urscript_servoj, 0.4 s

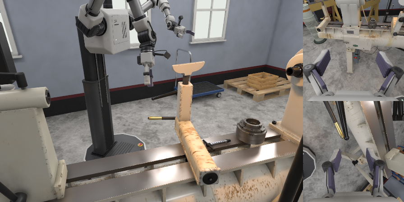R joints 138 19 122 -99 -36 69, 496 -418 1090, 20 -42 -88, 13 -88 45, 56. L joints 152 55 132 113 -29 -20, 537 271 1230, 74 -62 -26, -66 -74 -11, 96. Torso joints 813. Camera 808 -1201 1382, -33 85 -41, 94 35 -1
servoj([2.4172, 0.3396, 2.1370, -1.7304, -0.6206, 1.2018]) # right
rq_move(107) # right
servoj([2.6594, 0.9673, 2.3017, 1.9666, -0.5065, -0.3452]) # left
rq_move(0) # left
set_torso([0.813])

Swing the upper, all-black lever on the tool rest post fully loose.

servoj([2.2104, 0.2768, 2.0597, -2.0116, -0.6436, 1.4885]) # right
rq_move(117) # right
servoj([2.6629, 0.9726, 2.3043, 1.9656, -0.5026, -0.3483]) # left
